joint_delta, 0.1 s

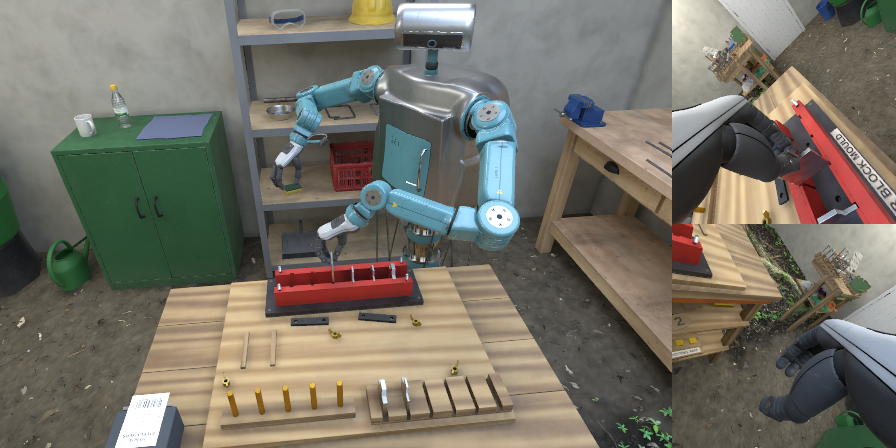R joints 42 66 -49 137 38 -80 63, 403 -257 1025, 0 1 -100, 100 0 0, 40, tips 15 19 124, 21 74 126, 4 74 125. L joints 55 42 -61 111 44 -66 33, 497 132 1001, 4 -3 -100, -88 48 -5, 0, tips 14 -40 125, 21 -54 126, 4 -55 125. Torso joints 394. Base. Camera 989 891 1716, -46 -69 -56, -82 57 -3

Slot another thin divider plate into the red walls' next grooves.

R500500500500500500500501t500500500i500499500m500500500 L491498502504476500523499t501485495i500510496m500504498 B500500500
